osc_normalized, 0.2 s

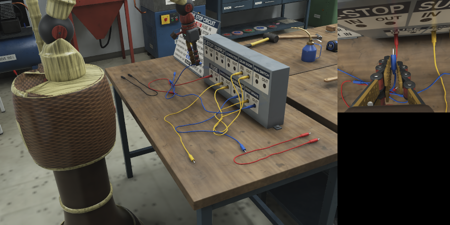R 650 63 158, 20 5 -98, -4 -100 -6, 11. Base. Camera -34 -1325 716, 31 82 -47, 92 -38 -7

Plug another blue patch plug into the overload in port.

[-0.053, -0.324, 0.105, -0.012, 0.010, 0.014, 1.00, 0.000, 0.000, 0.000]
